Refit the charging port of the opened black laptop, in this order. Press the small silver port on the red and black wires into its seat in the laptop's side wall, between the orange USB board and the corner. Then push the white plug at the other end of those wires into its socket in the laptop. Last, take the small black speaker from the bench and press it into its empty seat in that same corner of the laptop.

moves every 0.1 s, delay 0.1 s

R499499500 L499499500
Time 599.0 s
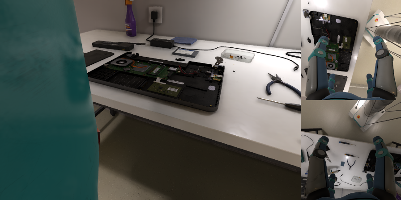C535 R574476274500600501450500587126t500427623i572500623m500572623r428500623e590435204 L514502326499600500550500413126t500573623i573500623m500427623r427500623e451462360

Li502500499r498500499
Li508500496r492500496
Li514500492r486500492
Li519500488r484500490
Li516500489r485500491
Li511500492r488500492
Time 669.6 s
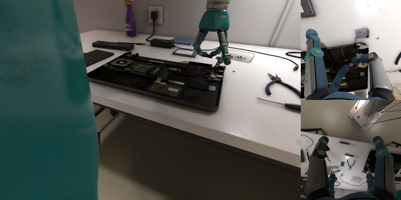C535 R574476274500600500450500587126t500427623i572500623m500572623r428500623e590435204 L549546365502600490598500520011t500511611i591500613m500487611r409500613e476493357

L500515499500499500500
L499513499
L500511500
L500507500
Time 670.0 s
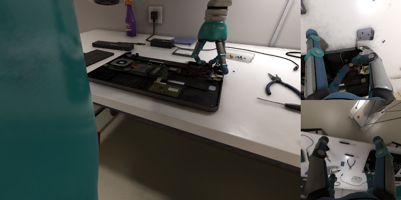C535 R574476274500600500450500587126t500427623i572500623m500572623r428500623e590435204 L549552365502600490598500521011t500511611i591500613m500487611r409500613e477496356

hold
hold
hold
hold
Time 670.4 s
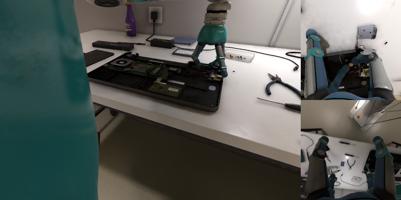C535 R574476274500600500450500587126t500427623i572500623m500572623r428500623e590435204 L549553365502600490598501521011t500511611i591500613m500487611r409500613e477497356

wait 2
L499499500
L499500500
L499501500
hold
L500501499
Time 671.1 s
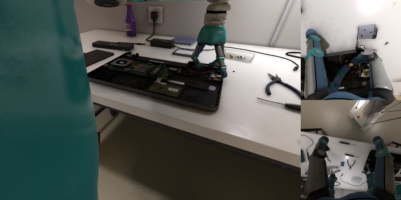C535 R574476274500600500450500587126t500427623i572500623m500572623r428500623e590435204 L549553365502600490598500521011t500511611i591500613m500487611r409500613e477497356

hold
hold
hold
L499499500m500505498
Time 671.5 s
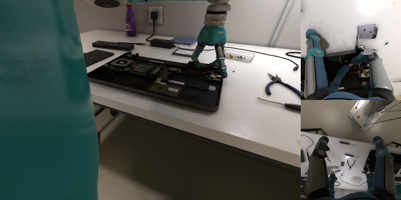C535 R574476274500600500450500587126t500427623i572500623m500572623r428500623e590435204 L549553365502600490598500521011t500511611i591500613m500487611r409500613e477497356

L499498500
L500498500501500500500
L500498500502500500500
hold
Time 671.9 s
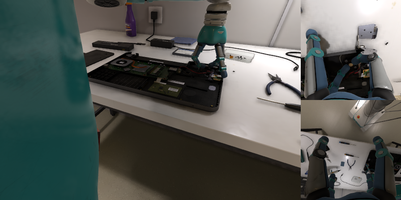C535 R574476274500600500450500587126t500427623i572500623m500572623r428500623e590435204 L549553365501600492598500521011t500511611i591500613m500487612r409500613e477497356

L500498500
hold
hold
L499498499500501500500
L499499499500502500500
